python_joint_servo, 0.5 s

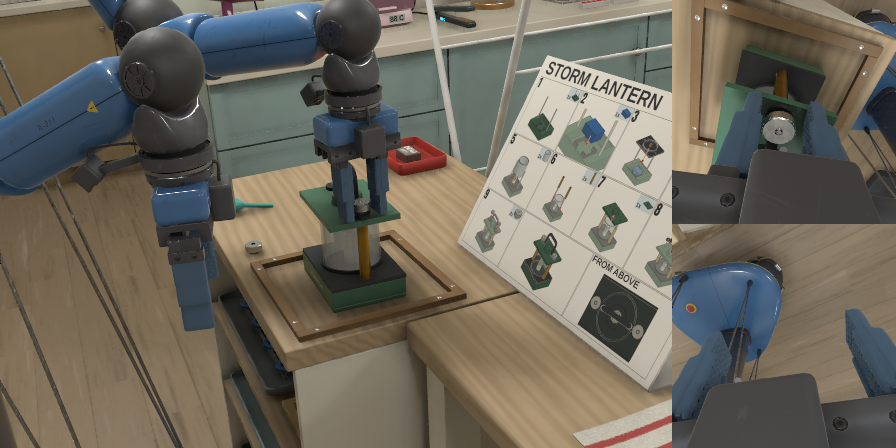R joints 27 -13 128 0 -114 -27, 312 -334 160, 1 0 -100, 0 -100 0, 94. L joints -39 31 68 0 -99 -32, 502 -119 142, 1 0 -100, -94 -33 -1, 35. Torso joints 841. Base. Camera 404 -1068 539, 6 91 -40, 99 -10 -8
right.servo_j([0.474, -0.228, 2.234, 0.001, -1.994, -0.476])
right.gripper.move(0.094)
left.servo_j([-0.675, 0.540, 1.188, -0.008, -1.724, -0.558])
left.gripper.move(0.035)
torso.move(0.841)
base.move(0.000, 0.000, 0.000)

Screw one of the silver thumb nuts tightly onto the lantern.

left.servo_j([-0.664, 0.544, 1.182, -0.002, -1.724, -0.093])
